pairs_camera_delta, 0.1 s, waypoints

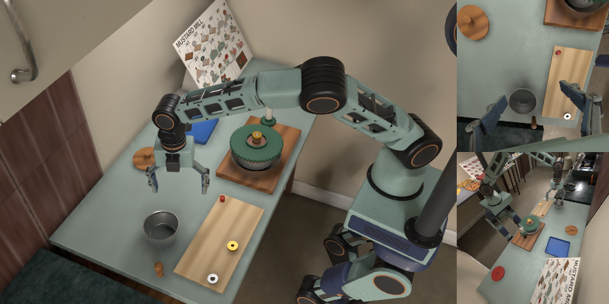R -135 103 1186, 0 69 72, 100 2 -3, 124. Base. Camera 1070, 0 -70 -72

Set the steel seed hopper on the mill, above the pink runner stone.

position x=-45 y=+57 z=-7 rotation rx=-0.1 ry=+0.2 rz=+0.8 | base forward=+0 left=-1 turn_left=+0.0
